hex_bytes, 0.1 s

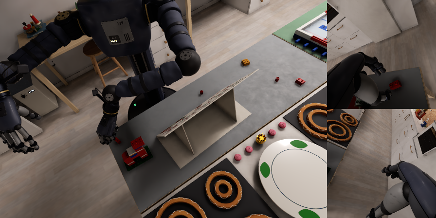R -504 461 264, 0 100 0, 29 0 -96, 96, tips 15 -12 123, 21 106 124, 4 106 125, -13 107 122, -28 104 102. L -365 718 358, 1 100 0, 57 0 82, 40, tips 15 -19 124, 23 -74 126, 6 -74 125, -10 -40 66, -21 -39 59. Base. Camera 796, -15 83 54, 98 17 0

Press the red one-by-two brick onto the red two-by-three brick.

80080080080080080000080080080080080080080080080080080080080080080080180486080480A84B950800800800800800800800800800800800800800800800800800800
